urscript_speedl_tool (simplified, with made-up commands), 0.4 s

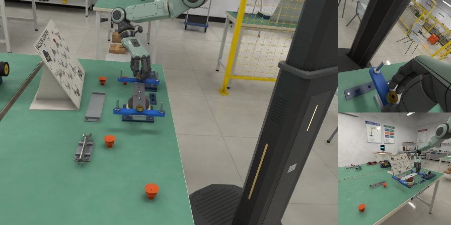R -75 513 1248, 3 100 -4, 65 -5 -76, 34, tips 19 29 149, 31 82 150, 8 83 150, -13 48 80. Base. Camera 1432, 6 48 87, 99 -11 0

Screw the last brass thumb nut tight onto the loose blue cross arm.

speedl(in_tool([-0.001, 0.000, -0.001, 0.00, 0.00, 0.00]), a=5)
rq_move(199)
set_thumb([0.000, 0.012, 0.000])
set_index([0.000, -0.009, 0.000])
set_middle([0.000, -0.012, 0.000])
set_ring([0.000, 0.000, 0.000])
set_base([0.000, 0.000, 0.000])
